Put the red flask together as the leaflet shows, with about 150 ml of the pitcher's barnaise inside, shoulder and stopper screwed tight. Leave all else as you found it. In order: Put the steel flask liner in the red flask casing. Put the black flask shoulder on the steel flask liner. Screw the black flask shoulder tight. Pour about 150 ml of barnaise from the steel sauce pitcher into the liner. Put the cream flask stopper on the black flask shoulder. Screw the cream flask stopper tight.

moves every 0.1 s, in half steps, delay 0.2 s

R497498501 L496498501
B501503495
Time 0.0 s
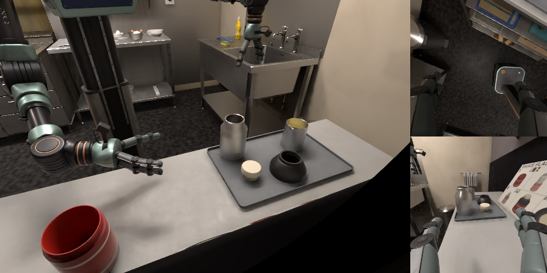C535 R466582351597513521522494403126t500425646i512574647m488574647e364547398 L550560481500600500426500433126t500575645i512426647m488426647e508492549

L497496501 B503510484
B507519468
B511529452
L505504504 B515536440
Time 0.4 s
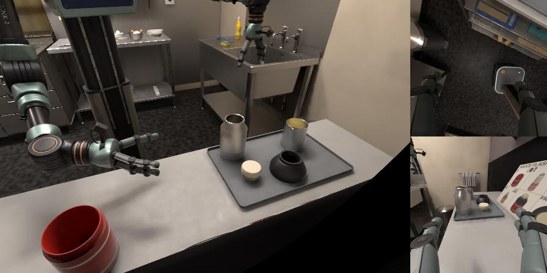C535 R464582350598512518519495402126t500425646i512574647m488574647e364547400 L552559477500600500424500435126t500575645i512426647m488426647e511493547

B517541432
B518543427
B517542427
R494498500 B516539432
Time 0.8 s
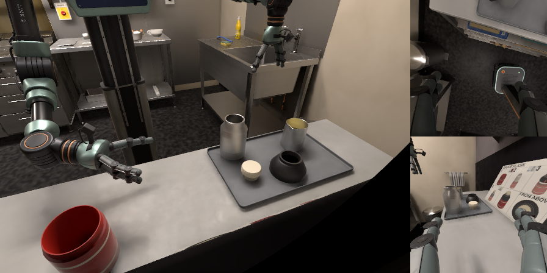C535 R458582345599513501502494400126t500425646i512574647m488574647e366547410 L566560455500600500414500450126t500575645i512426647m488426647e535493532

B514534441
B511526455
B507518469
hold
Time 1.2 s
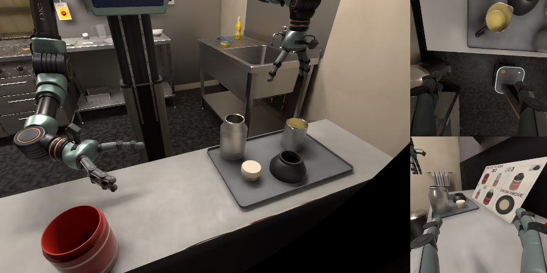C535 R450582340598513484485494401126t500425646i512574647m488574647e371547421 L575560431499600500406500465126t500575645i512426647m488426647e561493509

hold
hold
hold
hold
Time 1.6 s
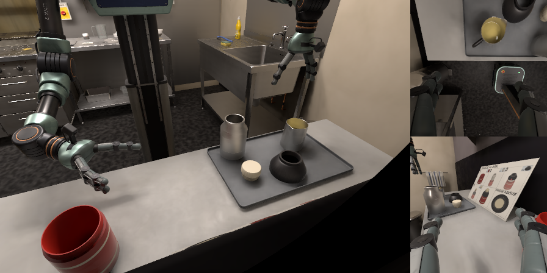C535 R447582339597513479480494402126t500425646i512574647m488574647e373547425 L577560422499600501405500470126t500575645i512426647m488426647e567492501

hold
hold
hold
hold
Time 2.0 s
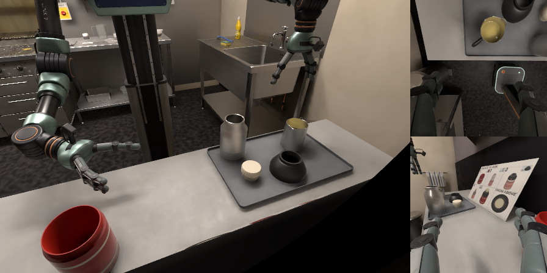C535 R447582339597513479480495402126t500425646i512574647m488574647e373547424 L577560423500600500405500470126t500575645i512426647m488426647e567493501

hold
R494496500t500505500i500495500m500495500 L491502501496494505500t500492500i500509500m500509500
R492496499500502500500 L486510498494486513500t500488500i500512500m500512500
R490494499500504500500t500504500i500496500m500496500 L481516494490480518500t500489500i500511500m500511500
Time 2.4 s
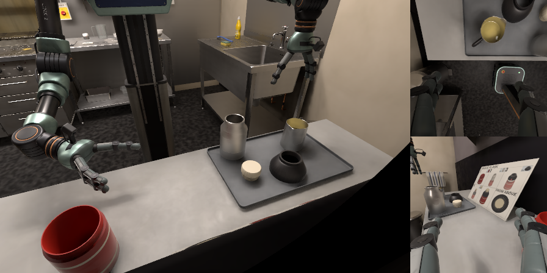C535 R447582339597513479480494402126t500425646i512573647m488573647e373547424 L577560423499600500405499470126t500575646i512426647m488426647e567493501

R487494500t500503500 L475520492487476521500t500491500i500511500m500511500
R485494499501504498500t500507502i500495501m500495501 L473522493487474521500t500493500i500511500m500511500
R484494499501504498500t500501500i500498500m500498500 L473522493486472523500t500494500i500511500m500511500
R482492498500506500500t500505501i500495501m500495501 L471522491486472523500t500494500i500511500m500511500
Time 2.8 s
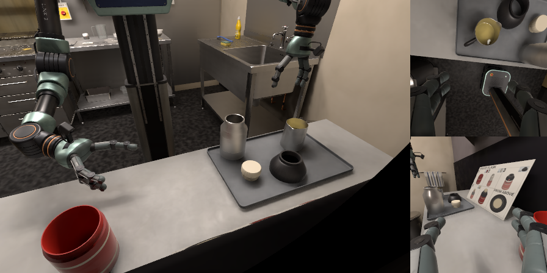C535 R445581339597513477478494403120t500431646i512568647m488568647e371548425 L573564421487599492411485456102t500561646i512442647m488442647e567489502

R480490496500506500500t500515502i500488502m500488502 L473524491486472523500t500494500i500504500m500504500
R478492495500506500500t500501500i500499500m500499500 L471524491486472523500t500493500i500504500m500504500
R477494494501506498500t500494498i500504498m500504498 L473522493488472523500t500492500i500503500m500503500
R477492494501508498500 L473520493488472523500t500496500i500507500m500507500
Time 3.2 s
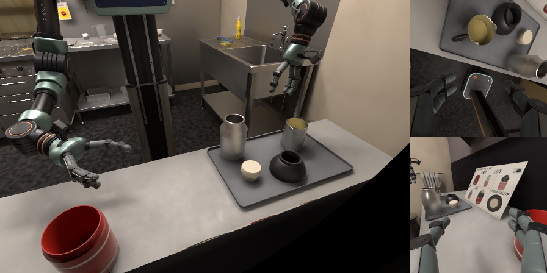C535 R442580338596513474474495404101t500442648i512560649m488560649e369548427 L567569418474594479426466442084t500553646i512452647m488452647e568486504

R475492492501508498500 L470520494486472523500t500500499i500502500m500502500
R476492490500508500500i500502500m500502500 L470520496486470523500t500498500
R476492490500508500500 L469518498489470522500t500489499i500507499m500507499
R478492489500508500500 L469516498489470522500t500498500i500499500m500499500
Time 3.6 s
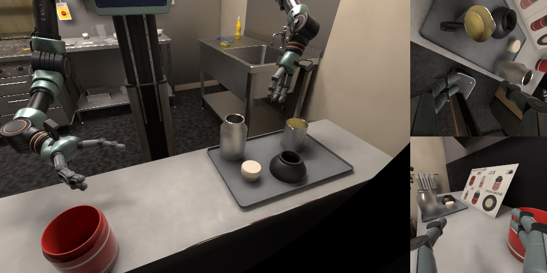C535 R438579336594512469469496405115t500433646i512565646m488565646e366548428 L562573416465588467443452433075t500548646i512457647m488457647e567486505

R479494487501508498500 L466514500489472522500
R479494487501508498500 L464514501491470522500t500504500
R480496485502508501500 L463510503491468520500
R480494485502508501500 L463506503492468518500
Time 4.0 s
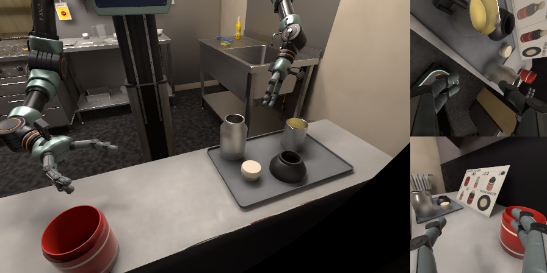C535 R433577333592512463464496407117t500432645i512567647m488567647e363547429 L555578415460577450470438428072t500545646i512457647m488457647e567485507

R480494483500508500500 L463506503494468519500
R480496483500508500500 L462502500496466520500
R483496482501508498500 L460496500498466518500
R483496482501508498500 L461492498501468517500
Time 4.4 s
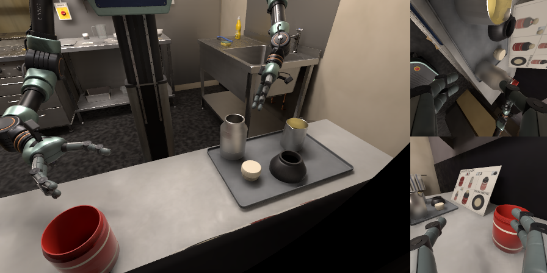C535 R429577329590513458458497409117t500432645i512567647m488567647e361547429 L548580415463569438497432427073t500546645i512456647m488456647e566484509

R483496482502506501500 L460488493501466517500
R482496484502506501500 L461482489503466516500
R482496484500508500500 L463474486507468517500
R484496484500508500500 L468470483508472515500e509486486
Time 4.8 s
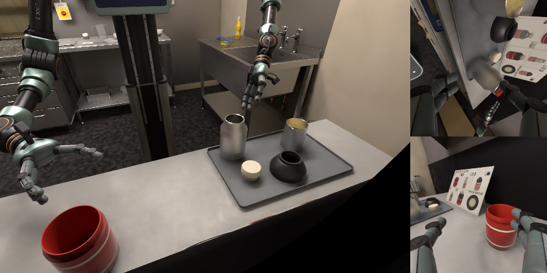C535 R426576325588513454454498411117t500432645i512567647m488567647e360546427 L540578414471565430523434429073t500546645i512456647m488456647e566484511

R488496486500506500500 L473472481508474515500e501498496
R487496487503506499500 L475472481510476514500e496512507
R485496487503506499500 L474464477511474516500e490526511
R484496484500506500500 L473458472513474519500e483542520
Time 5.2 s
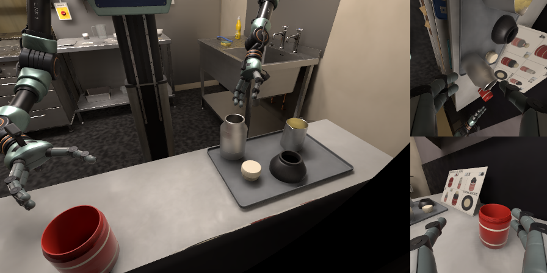C535 R423576322586513450450498414117t500432645i512567647m488567647e359545426 L534573410478567429544441432073t500546645i512456647m488456647e567483509

R484496484500506500500 L475454467514472521500e477562520
R484496484500508500500 L476450463516474522500e468582515
R486496485500506500500 L479450462517476525500e461596502
R487496487500506500500 L481452460517478525500e454608485
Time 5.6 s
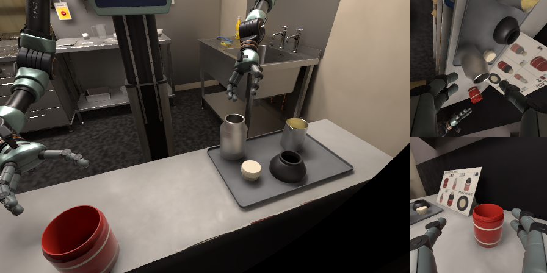C535 R420575318583513446446499416117t500432645i512567647m488567647e358545425 L530565403483571432564455437073t500546645i512456647m488456647e564491512

R489496490 L484454459519478525500
R490496492502504501500 L484456459521480526500
R492498493502504501500 L486458460521482526500
R492498493500504500500 L485460461521484526500
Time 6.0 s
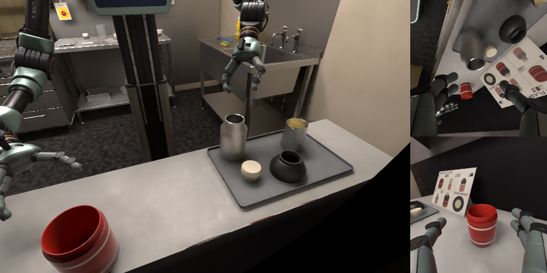C535 R418575316581514444443499418117t500432645i512567647m488567647e357544424 L526556396480576438578473443074t500546645i512456647m488456647e555512510

R493498496 L488468471517486520500
R495496496500502500500 L490478478512490514500
L495488490508494507500
L498494499
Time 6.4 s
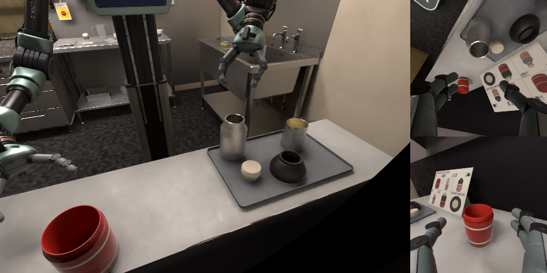C535 R416575314580514442441500419117t500432645i512567647m488567647e357544424 L523548387473580447587497451074t500546645i512456647m488456647e545529494

hold
hold
hold
hold
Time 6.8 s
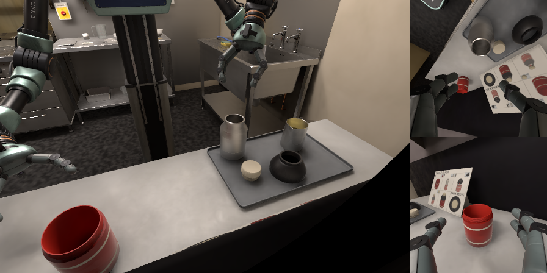C535 R416575314580514441441500419117t500432645i512567647m488567647e357544423 L523547386472581449588500452074t500546645i512456647m488456647e543532489

hold
R497498501
R497496503 L499496504
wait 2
R499498502
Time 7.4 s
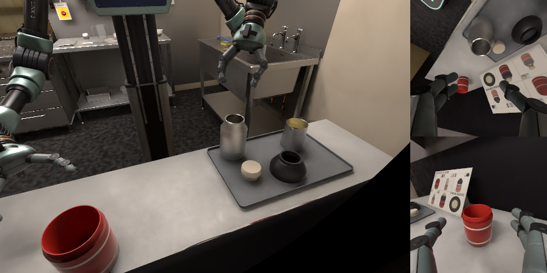C535 R416574314580514441441500419117t500432645i512567647m488567647e356544423 L523547386472581449588500452074t500546645i512456647m488456647e543532489

hold
R499500502 L499500502
R499508502e503512499 L499510504e500510500
R499524502e503528499 L499526504e500528500
R499542502e503542499 L499542502e498542499
R499552502e506544496 L499550502e494550500
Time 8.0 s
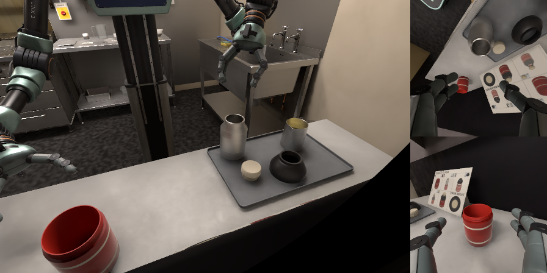C535 R416575314580514441441500419117t500432645i512567647m488567647e356545424 L523547386472581448588500452074t500546645i512456647m488456647e543533489

R499552502e506544496 L499552502e494548500
R499544502e503544499 L499544502e498544499
R499538502e501544498 L499540502e501544498
R499534502e498544499 L499534502e503542497
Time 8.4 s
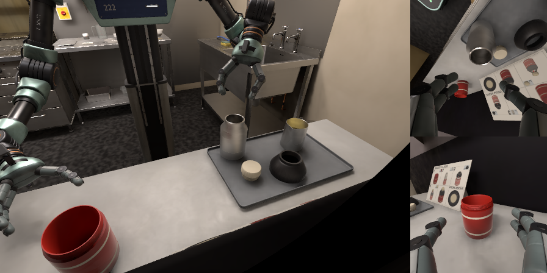C535 R416586314580514441441500419117t500432645i512567647m488567647e357554423 L523558386472581449588500452074t500546645i512456647m488456647e542542490

R499520502e496536501 L499520502e506532494
hold
hold
hold
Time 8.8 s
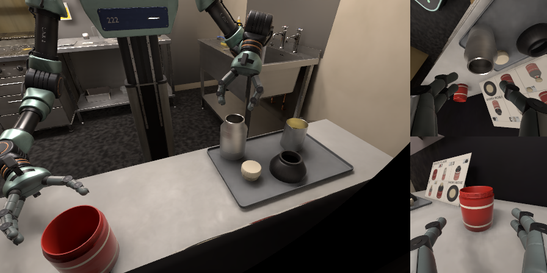C535 R416593314580514441441500419117t500432645i512567647m488567647e357562424 L523565386472581448588500452074t500546645i512456647m488456647e543550489

hold
hold
R518504491501500498500 L499510502
R538510479 L502522501
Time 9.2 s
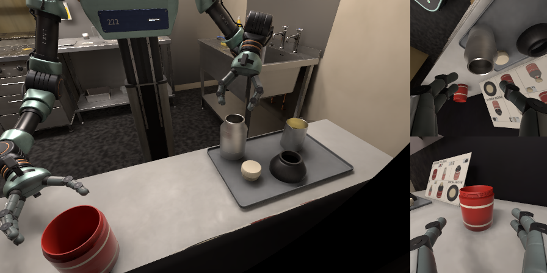C535 R416593314580514441441500419117t500432645i512567647m488567647e356563424 L523565386472581448588500452074t500546645i512456647m488456647e543550489

R557512466 L501536498
R566514461 L500542494498500499500
R567514457 L494538492
R559514461 L494532492
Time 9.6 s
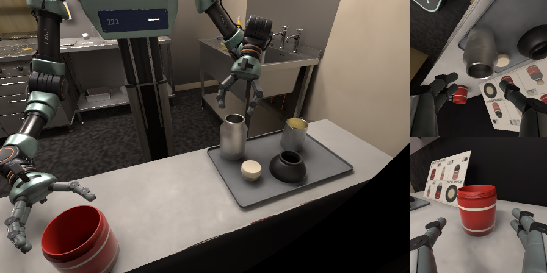C535 R422595310580514441441501419117t500432645i512567647m488567647e363563419 L523570386472581449588500452074t500546645i512456647m488456647e541552490

R546510469 L493524496
R532506479 L495518496
R516500490
L499502502
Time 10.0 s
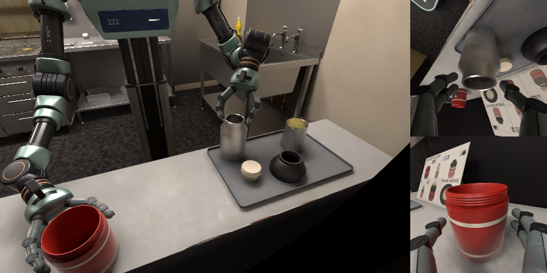C535 R435598301580513442441500419117t500432645i512567647m488567647e376559408 L522577384472581448588500452074t500546645i512456647m488456647e534557489

R499498502
hold
hold
hold
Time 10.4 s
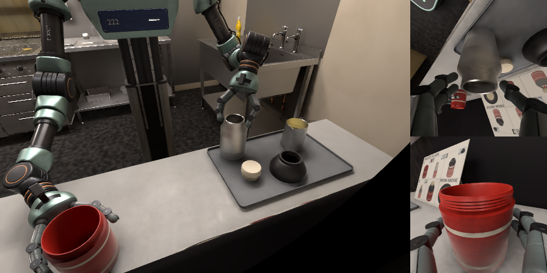C535 R437598299580514441441500419117t500432645i512567647m488567647e378558406 L522578384472581448588499452074t500546645i512456647m488456647e533558489

Rt500510500i500492500m500492500 Lt500491500i500508500m500508500
Rt500513500i500488500m500488500 Lt500488500i500512500m500512500
Ri500489500m500489500 Lt500488500i500512500m500512500
Rt500503500i500495500m500495500 Lt500498500i500502500m500502500
Rt500508502i500493501m500493501 Lt500486497i500511498m500507498
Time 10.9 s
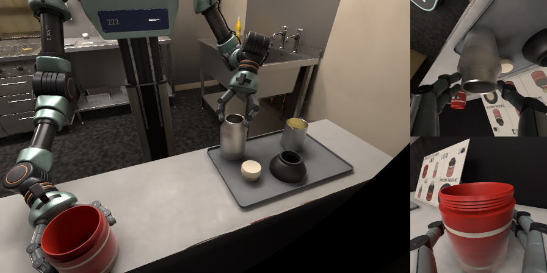C535 R437598299580514441441500419100t500441645i512558647m488558647e378558406 L522578384472581448588500452059t500539646i512462647m488464647e533558489

Rt500522502i500483502m500483502 Lt500474493i500520496m500516496
Rt500534500i500474501m500474501 Lt500468489i500526493m500522494
Lt500469490
R503486503t500537497i500472499m500471499 L498488499t500467489i500530492m500525493
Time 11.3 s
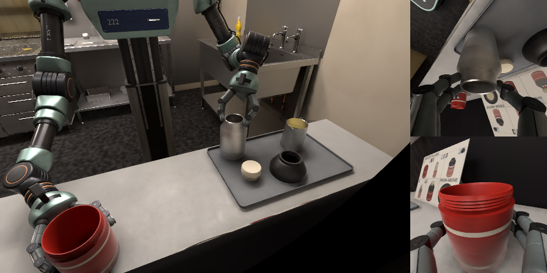C535 R437598299580514441441500419097t500442646i512556647m488556647e378558406 L522578384472581448588500452055t500536645i512463647m488466646e533558489

R510464508498498499500 L499470497m500526493
R534454518499492497500 L494450485i500528493
R565462534499484497500i500471499 L489438469496504499500
R588478546499480497500 L486432453496506499500
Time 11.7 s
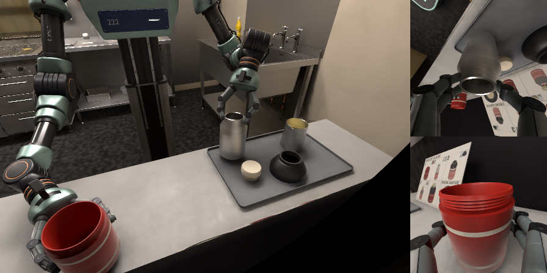C535 R439594300581513442442500419096t500443646i512556647m488556647e377559407 L522575383472581448588500452053t500535645i512464646m488466646e533557488

R594492548498480499500 L486432445496506499500
R598498549498480499500 L486432441498506499500
R596498548498480499500 L483434442498506499500
R595496550500480500500 L480434441497506501500
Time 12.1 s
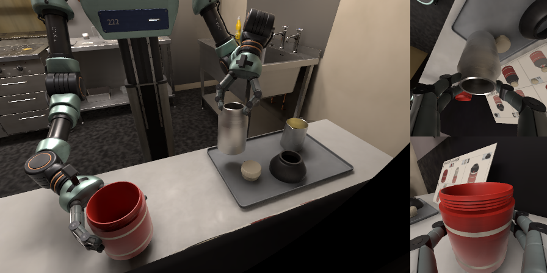C535 R458591309588512454453500412096t500443646i512556647m488556647e384560410 L519561372471580447586498449053t500535645i512464646m488466646e529559472

R595496550500480500500 L478436440497506501500
R596496555500480500500 L473442436499506502500
R592500560502480501500 L467450432500506500500
R580510558502482501500 L462464429503506499500
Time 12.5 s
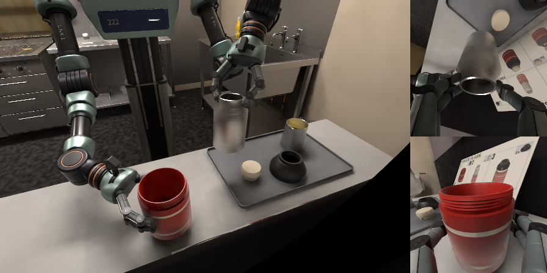C535 R476591318593512465464500407096t500443646i512556647m488556647e395558410 L516550361468579448584498446053t500535645i512464646m488466646e522556450

R567524552501484503500 L455474424503506499500
R541528535499490502500 L450486427505504497500
R519526519 L448494428506502496500
R500516506 L452502440506502496500
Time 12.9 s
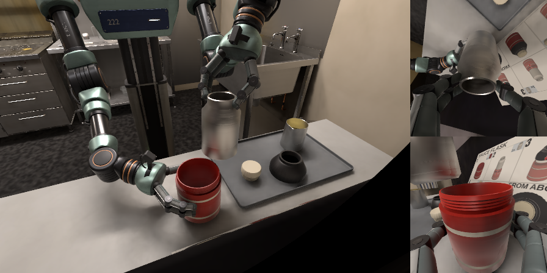C535 R493594329596513477476500403096t500443646i512556647m488556647e405555409 L508543346465580451581500442053t500535645i512464646m488466646e511549432

R497506503 L461510453504502495500
L475514473
L489516488
L498514499
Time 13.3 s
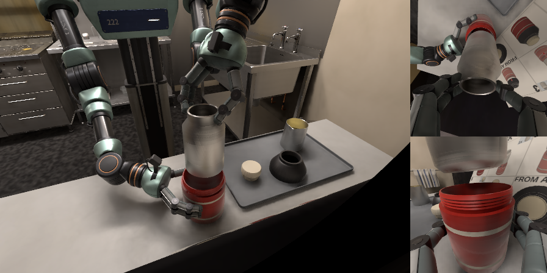C535 R496598331597513479478500402096t500443646i512556647m488556647e407552406 L498544332467583456580500440053t500535645i512464646m488466646e500541422

L499506502500500500500
L499500502
hold
hold
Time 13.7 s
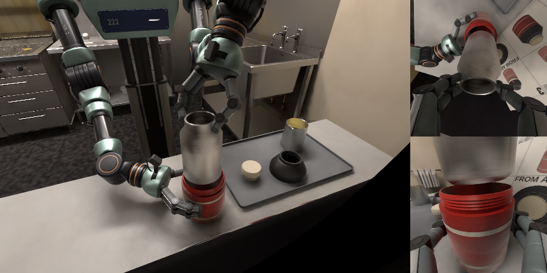C535 R496598331597513479478500402096t500443646i512556647m488556647e407552405 L497547331467583456580499440053t500535645i512464646m488466646e498542422

hold
L503500499506500502500
L503508497510500503500
L503524499508500501500
L501542503
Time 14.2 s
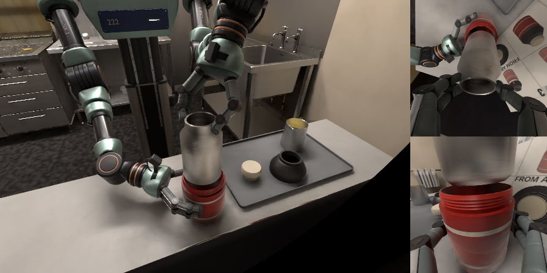C535 R496598331597513479478500402096t500443646i512556647m488556647e407552405 L497548331467584457580501440053t500535645i512464646m488466646e499541421

L499562502
L501576503
L501582503
L499580504
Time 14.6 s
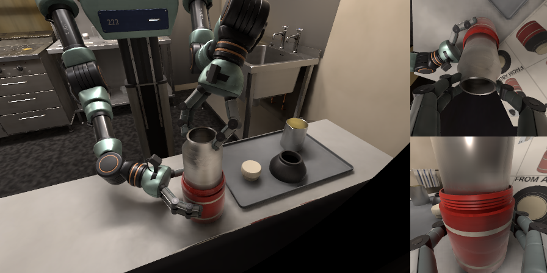C535 R496598331597513479478500402096t500443646i512556647m488556647e407552405 L498558330467585460580503440053t500535645i512464646m488466646e499542422

L499562504
L499542502
L499526502
L499518502
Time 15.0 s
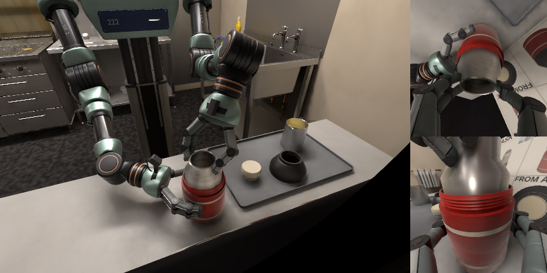C535 R496598331597513479478500402096t500443646i512556647m488556647e407552405 L498574330467585460580503440053t500535645i512464646m488466646e498547427

L499510504
hold
hold
L499500502t500483497i500514498m500513498
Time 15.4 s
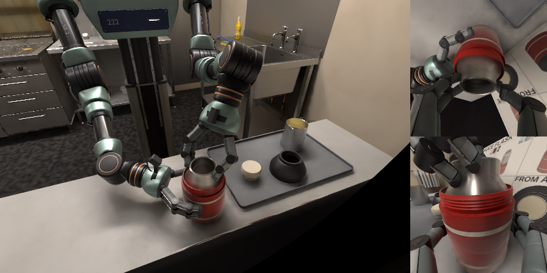C535 R496598331597513479478500402096t500443646i512556647m488556647e407552405 L498577330467585460580503440053t500535645i512464646m488466646e498548428

Lt500499500i500500501m500501500
Lt500501500i500498500m500499500
Lt500502500i500497500m500498500
Lt500503500i500497500m500497500
Rt500535497 L499496502t500508500i500493500m500492500
L503472505t500517500i500485500m500484500
L509450511502498501500t500521501i500478500m500478500
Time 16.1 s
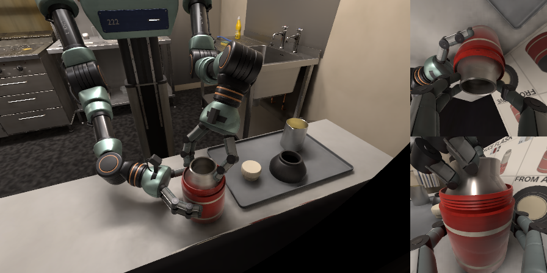C535 R496598331597513479478500402096t500443646i512556647m488556647e407552405 L498578330467585460580503440061t500539645i512460647m488462647e498548428

L534462532509490497500t500521501i500478500m500477500
L560490554516482495500t500514500i500486499
L579516560521478492500t500508499
L588528552524474491500
